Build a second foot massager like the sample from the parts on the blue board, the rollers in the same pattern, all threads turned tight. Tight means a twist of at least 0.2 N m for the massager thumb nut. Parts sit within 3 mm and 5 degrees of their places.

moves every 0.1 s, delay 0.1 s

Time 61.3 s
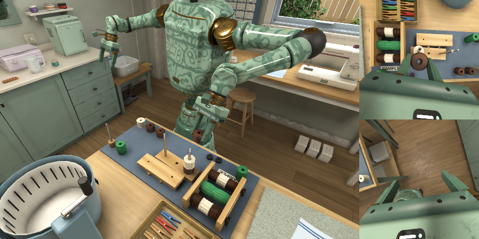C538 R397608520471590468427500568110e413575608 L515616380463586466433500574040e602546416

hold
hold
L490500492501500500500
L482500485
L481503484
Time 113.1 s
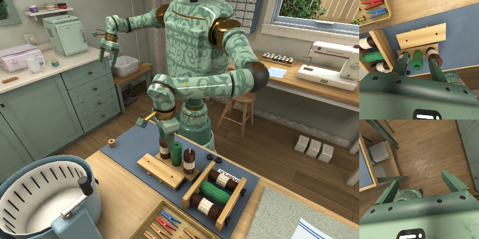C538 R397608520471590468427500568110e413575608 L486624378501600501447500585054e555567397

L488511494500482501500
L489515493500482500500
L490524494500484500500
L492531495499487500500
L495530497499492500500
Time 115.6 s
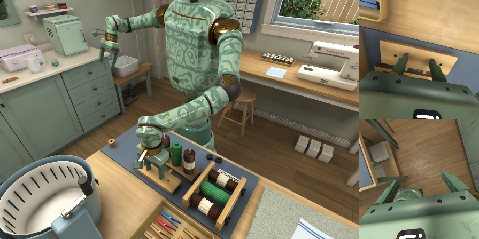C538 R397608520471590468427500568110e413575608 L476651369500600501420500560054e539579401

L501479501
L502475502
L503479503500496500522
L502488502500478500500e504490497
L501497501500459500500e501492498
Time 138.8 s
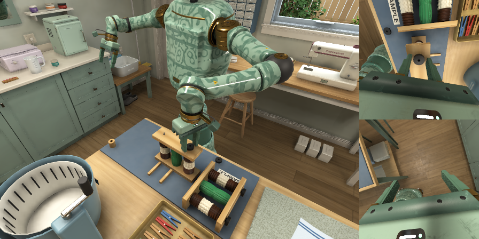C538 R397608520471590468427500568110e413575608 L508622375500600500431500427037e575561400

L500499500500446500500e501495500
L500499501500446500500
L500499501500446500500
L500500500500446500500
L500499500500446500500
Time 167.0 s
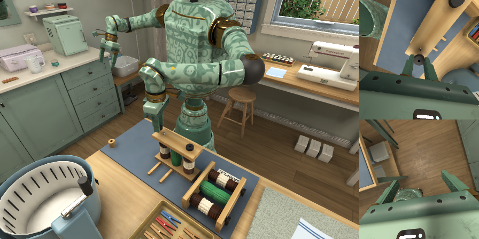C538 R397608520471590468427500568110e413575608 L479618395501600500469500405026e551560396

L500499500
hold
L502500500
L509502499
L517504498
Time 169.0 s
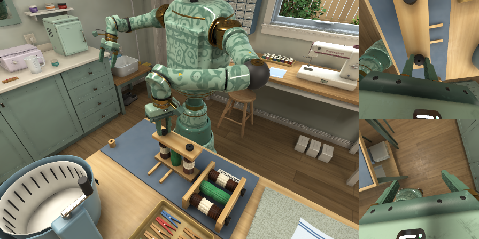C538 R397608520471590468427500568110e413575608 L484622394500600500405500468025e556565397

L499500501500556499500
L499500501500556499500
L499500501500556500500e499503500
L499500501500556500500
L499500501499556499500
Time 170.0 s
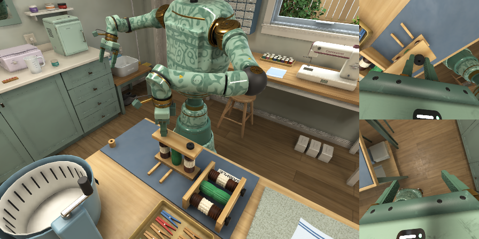C538 R397608520471590468427500568110e413575608 L484622394500600500517500599025e556571398

L498498500499536500500
L499498500499514500500
hold
hold
L499498501500499500512
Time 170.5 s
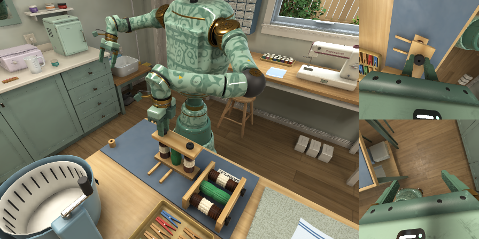C538 R397608520471590469427500568110e413575608 L484622394500600500548500588025e556572398

L499498501500495500500
L500499500499476500500
L501500499499456501500
L501500500500446501500
L501500500500444500500
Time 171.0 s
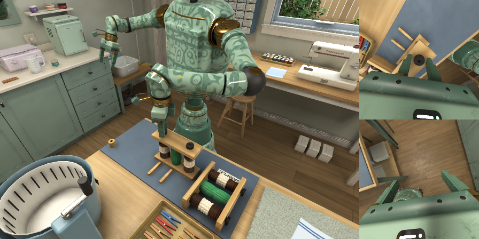C538 R397608520471590468427500568110e413575608 L484622394500600500494500600037e556570398

L500500501500445500500
L500499501500445501500
L501499500500444501500
L501499500500444501500
L500500500501444500500
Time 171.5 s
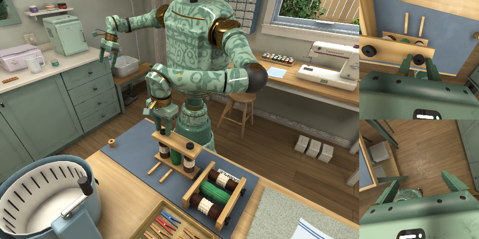C538 R397608520471590468427500568110e413575608 L484622394500600500411500545037e556567397

L500500500501444500500
L500499500500445500500
L501499500499445501500e500491499
L501499501500444501500
L500499501500444501500
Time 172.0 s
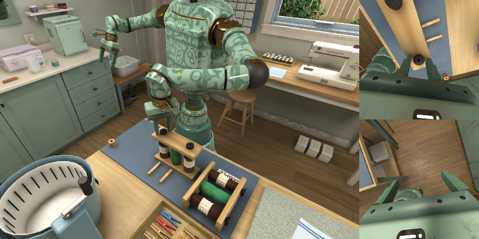C538 R397608520471590468427500568110e413575608 L484622394499600500416499446037e556563397

L500500500501444500500
L500500500501445500500
L500499500500444500500
L500499501500444501500
L501500501500445501500
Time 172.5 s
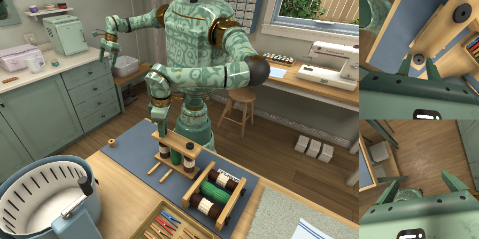C538 R397608520471590468427500568110e413575608 L484622394500600500505500400037e556561396

L501500500500445500500
L500499500500445500500
L500499500500444501500
L500499500500444501500
L501499500500444501500e499491500
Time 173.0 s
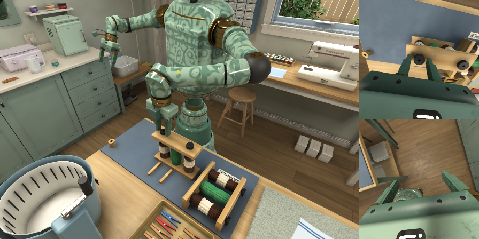C538 R397608520471590468427500568110e413575608 L484622394500600499588500453037e556558396

L501500501501444501500
L500499501501445501500
L500500500500445500500
L500500500500448500463
L500499500500466500500
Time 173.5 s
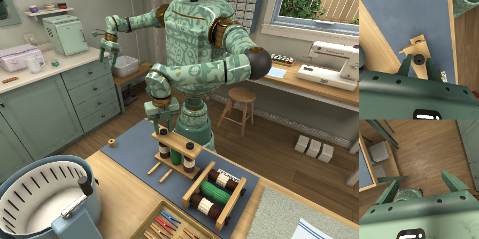C538 R397608520471590469427500568110e413575608 L484622394500600500586500551026e555555396

L501499500500491500500
L500499500500521500500
L500499500500544500500
L500499500500554500500
L500499500500556500500
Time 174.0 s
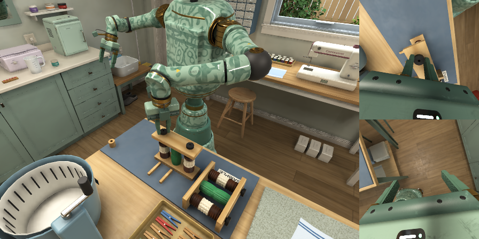C538 R397608520471590468427500568110e413575608 L484622394500600500599500510026e555556396

L500499500500556500500
L500499500499556499500
L500499500499555499500
L500500500500556499500
L500500500500557500500
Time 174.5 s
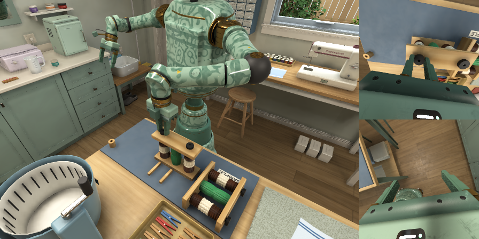C538 R397608520471590468427500568110e413575608 L484622394500600500559500419026e556560396

L500500501499556500500e500502500
L500500500499556500500
L500499500500556499500
L500500500499556499500
L500500500499556500500
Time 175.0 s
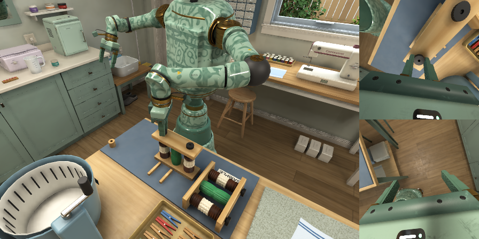C538 R397608520471590468427500568110e413575608 L484622394500600500460500408026e556562397

L500500501500556500500
L500500500500556500500
L500500500500556500500
L500500501499556499500
L500500501499556499500
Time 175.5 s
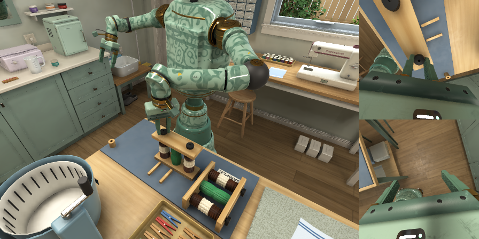C538 R397608520471590468427500568110e413575608 L484622394500600500401500489026e556565397

L500500501500556499500
L500500501500556499500
L500500500500556499500
L500500500500556499500
L500500500500556499500e500502500
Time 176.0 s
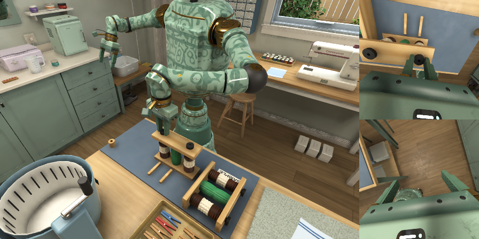C538 R397608520471590468427500568110e413575608 L484622394500600500441500581026e556569397

L500500500500556500500
L500500500499556500500
L500500500499556500500
L500500500500552500500
L500500500500533500500
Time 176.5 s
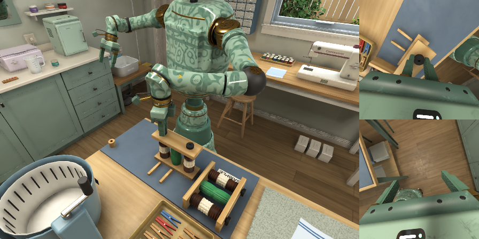C538 R397608520471590468427500568110e413575608 L484622394500600500538500593026e556571398

hold
hold
L500500500499500500500
hold
hold
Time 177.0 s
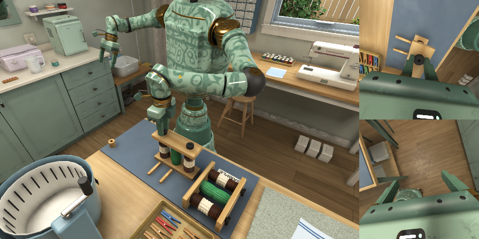C538 R397608520471590468427500568110e413575608 L484622394500600500548500588026e556571398

L500500500500499500511
L500500500500495500500
L500500500500476500500
L501499500500456501500
L501499500500446501500
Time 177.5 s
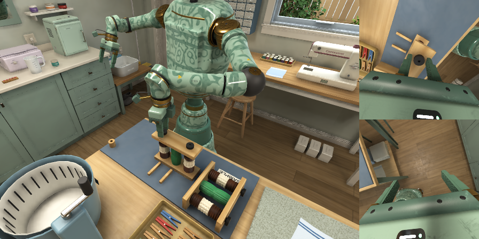C538 R397608520471590468427500568110e413575608 L484622394500600500515500599037e556570398

L500499500500444500500
L500499500500444500500
L500499501500444501500
L501500501500444501500
L501500500500445500500
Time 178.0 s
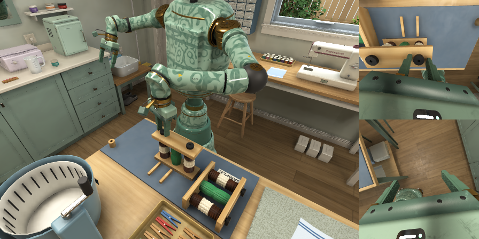C538 R397608520471590468427500568110e413575608 L484622394500600500422500563037e556567397

L500499500500445500500
L500499500500444500500
L500500500500444501500
L501500500500444501500
L501499500500445500500
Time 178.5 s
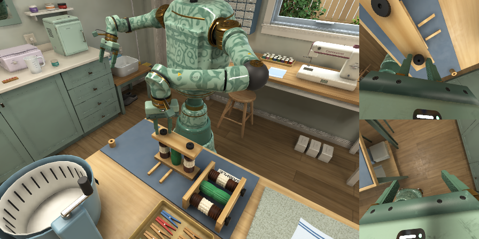C538 R397608520471590468427500568110e413575608 L484622394499600500407499464037e556565397

L500500501501445500500
L499499501500445501500
L500499500500444501500
L501499500500444500500e499490499
L501500500501445500500
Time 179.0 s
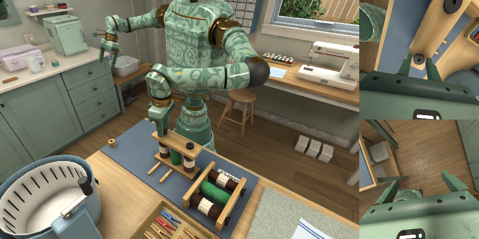C538 R397608520471590468427500568110e413575608 L484622394500600500484500401037e556561396

L500500501500445501500
L500500500500444501500
L500499500500444500500
L501499500500444500500
L500499501500444501500
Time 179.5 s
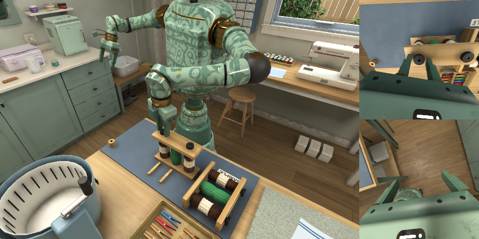C538 R397608520471590468427500568110e413575608 L484622394500600500577500436037e555558396

L500500500500444501500
L501500500500445501500
L501499500500445501500
L500499501501444501500
L500500501501447501464
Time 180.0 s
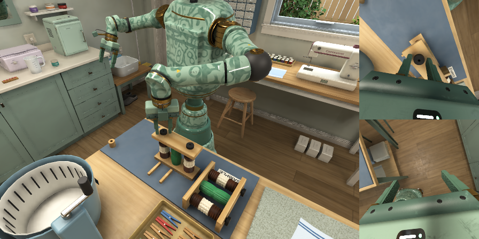C538 R397608520471590468427500568110e413575608 L484622394500600500594500534037e555556396

L500500500500467500500
L501499500500491500500
L500499500500521500500
L500499500500544499500
L500500500500554499500
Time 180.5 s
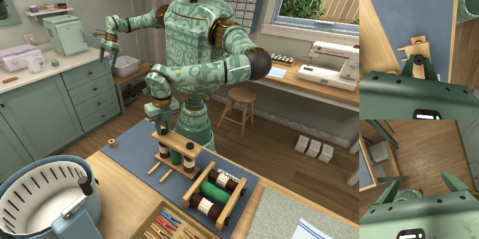C538 R397608520471590468427500568110e413575608 L484622394500600500595500531026e555556396

L501500500500556500500e500502500
L501500500499556500500
L500500500499556499500
L500500500500556499500
L500500500500556499500
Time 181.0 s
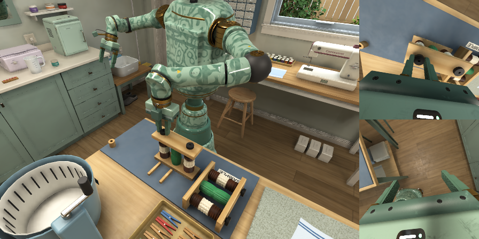C538 R397608520471590468427500568110e413575608 L484622394499600500575501433026e556558396

L500500500499556499500
L500500500499556499500
L500500500499556500500
L500500500499556500500
L500500500499556500500
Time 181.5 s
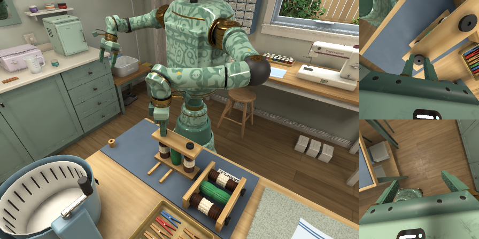C538 R397608520471590468427500568110e413575608 L484622394500600500480500402026e556562397

L500500500499556500500
L500500500499556500500
L500500500499556500500
L500500500499556500500
L500500500499556500500e499503501
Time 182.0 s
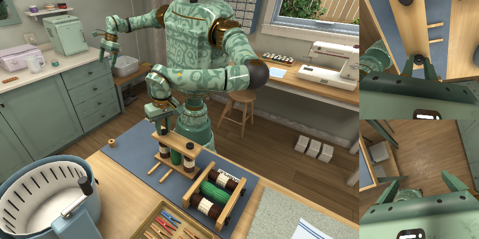C538 R397608520471590468427500568110e413575608 L484622394500600500405500469026e556565397

L500500501500556499500
L500500501500556499500
L500500501500556499500
L500500500500556499500
L500500500499556500500
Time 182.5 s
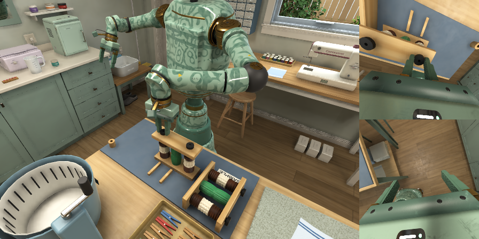C538 R397608520471590469427500568110e413575608 L484622394500600500425500566026e556568397

L500500500499556500500
L500500500499556499500
L500500500499556499500
L500500500499556500500
L500500500500552500500
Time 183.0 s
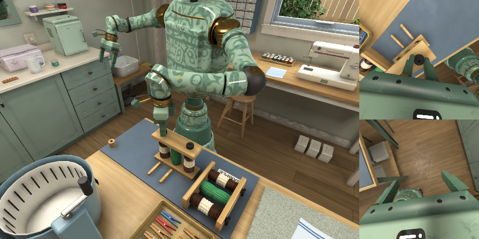C538 R397608520471590468427500568110e413575608 L484622394500600500520500598025e556571398

L500500500500533500500
hold
hold
L500500500500500500500
L500500500500500500512
hold
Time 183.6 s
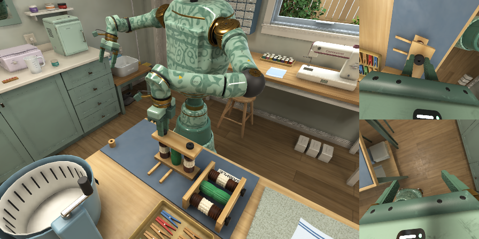C538 R397608520471590468427500568110e413575608 L484622394500600500548500588025e556572398

L500500500500495500500
L501500500500476500500
L501499500500455500500
L500499501500446501500
L500499500500445501500
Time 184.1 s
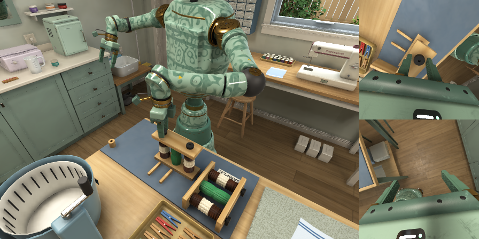C538 R397608520471590468427500568110e413575608 L484622394500600500504500600037e556571398

L500500500500445500500
L500499500500444500500e500490498
L500499501500444500500
L501499501500445500500
L501500500500444501500
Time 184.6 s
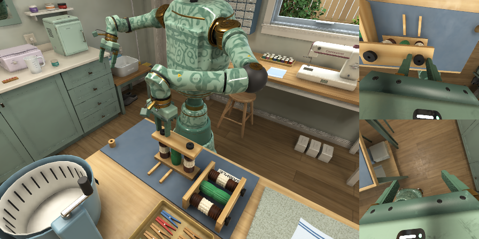C538 R397608520471590468427500568110e413575608 L484622394500600500416500554037e556566397

L501500500500444501500
L500499500500444501500
L500500500500445500500
L500500500500445500500
L500499501500445500500
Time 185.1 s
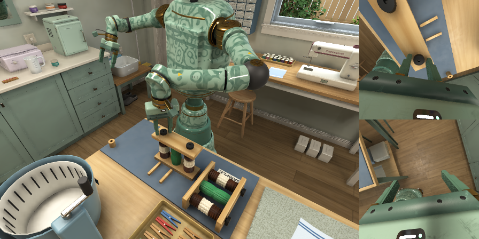C538 R397608520471590468427500568110e413575608 L484622394500600500411500455037e556564397

L501499501500444501500
L501500501500444501500
L500499500501445501500
L500500500501445500500
L500499500500444500500
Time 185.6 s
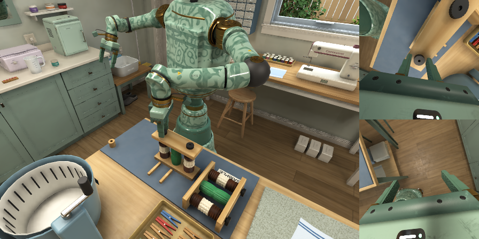C538 R397608520471590468427500568110e413575608 L484622394500600500494500400037e556561397

L500500500500444500500
L500499500500444501500e499490499
L501500500500445501500
L501499500500445501500
L501499501500444500500
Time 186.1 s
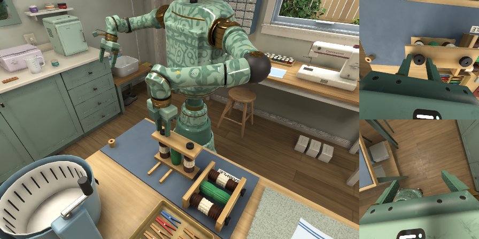C538 R397608520471590469427500568110e413576608 L484622394500600500583500444037e556558396

L500499501500444500500
L500500500500444501500
L500500500500445501500
L501500500500448501463
L500499500500467501500
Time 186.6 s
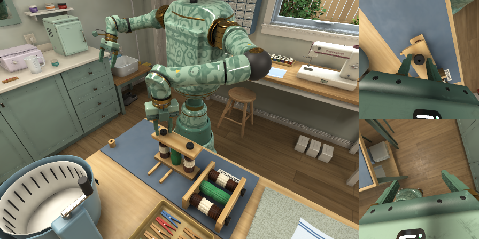C538 R397608520471590468427500568110e413576608 L484622394500600500590500543037e555555396

L500499500500491500500
L500500500500521500500
L500500501500544500500
L500500501500554499500
L500500500500556499500
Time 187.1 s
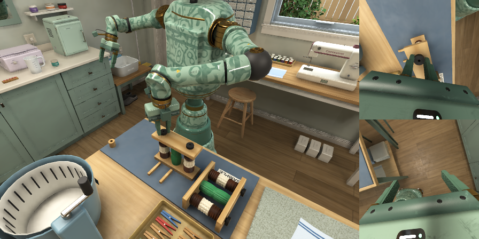C538 R397608520471590468427500568110e413576608 L484622394499600500598501521025e556557396

L500500500500556499500
L500500500500556499500
L500500500499556499500
L500500500499556499500
L500500500499556499500e499503501
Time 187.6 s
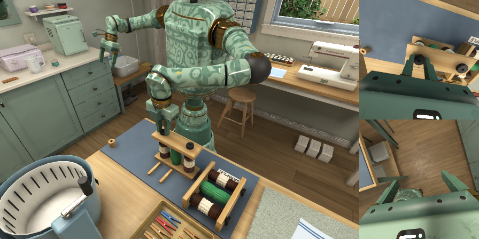C538 R397608520471590468427500568110e413576608 L484622394499600500567501426025e556560396

L500500500499556499500
L500500500499556499500
L500500500499556499500
L500500500499556499500
L500500500499556500500
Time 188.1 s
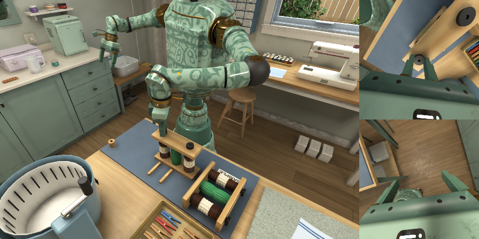C538 R397608520471590468427500568110e413575608 L484622394500600500470500405025e556562397

L500500500499556500500
L500500500499556500500
L500500500500556500500
L500500500500556500500
L500500500499556500500e500503500
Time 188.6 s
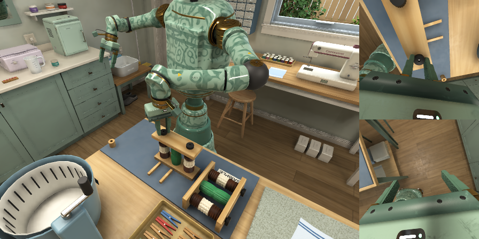C538 R397608520471590468427500568110e413575608 L484622394500600500402500479025e556566397

L500500500499556500500
L500500500499556499500
L500500500499556499500
L500500500500556499500
L500500500500556499500
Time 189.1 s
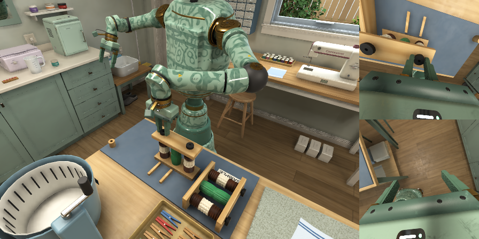C538 R397608520471590468427500568110e413575608 L484622394500600500433500574025e556568397

L500500500499556499500
L500500500499556500500
L500500500500556500500
L500500500500552500500
L500500500499533500500
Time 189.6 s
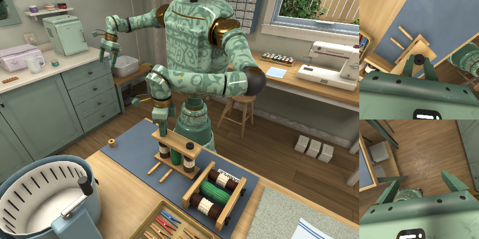C538 R397608520471590468427500568110e413575608 L484623394500600500529500596025e556572398

hold
L500500500500502500500
hold
hold
L500500500500499500512
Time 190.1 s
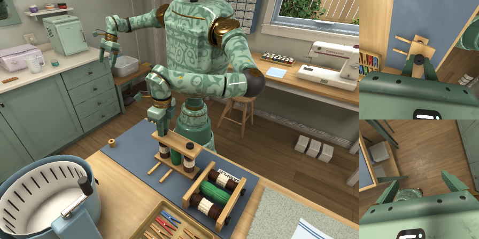C538 R397608520471590468427500568110e413575608 L484623394500600500548500588025e556572398

L500500500500495500500
L500500500500476500500
L500499501500455500500
L501499500500446500500
L501499500500444501500
